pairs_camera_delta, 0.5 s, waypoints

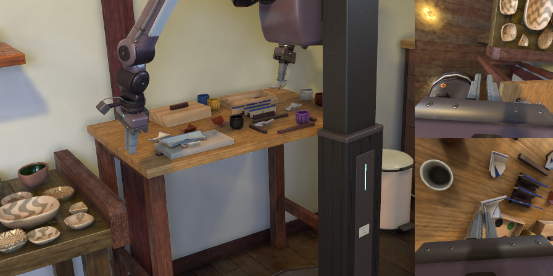R 304 -246 2413, -17 99 3, -58 -7 -81, 5. L -211 26 1604, -10 86 51, -51 -48 72, 11. Base. Camera 653, -6 -95 -32

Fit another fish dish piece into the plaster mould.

R: position x=-1 y=+0 z=-1 grip=-5 | L: position x=-1 y=+1 z=+0 | base forward=-77 left=+123 turn_left=+2.3
